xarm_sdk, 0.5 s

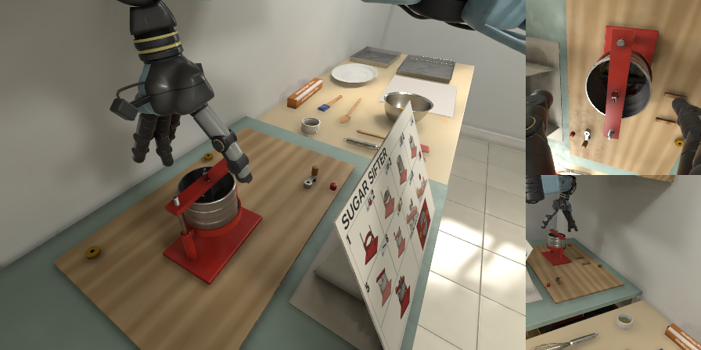R 711 -20 225, -19 -1 -98, 98 2 -19, 152, tips 0 -90 176, 30 124 157, 0 88 178, -30 121 160. Camera 432 248 510, 38 -67 -64, -87 -50 1
arm.set_servo_cartesian([710.7, -20.5, 225.2, -169.1, 0.2, 91.0])
arm.set_gripper_position(850)
arm.move_thumb(0.0, -89.7, 176.4)
arm.move_index(30.3, 124.5, 157.2)
arm.move_middle(0.0, 87.9, 178.5)
arm.move_ring(-30.3, 120.8, 160.5)

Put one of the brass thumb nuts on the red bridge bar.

arm.set_servo_cartesian([750.7, 35.0, 223.8, -171.4, 0.2, 117.4])
arm.set_gripper_position(668)
arm.move_thumb(0.0, -73.4, 176.5)
arm.move_index(30.3, 124.1, 157.3)
arm.move_middle(0.0, 67.8, 178.5)
arm.move_ring(-30.3, 125.3, 156.1)
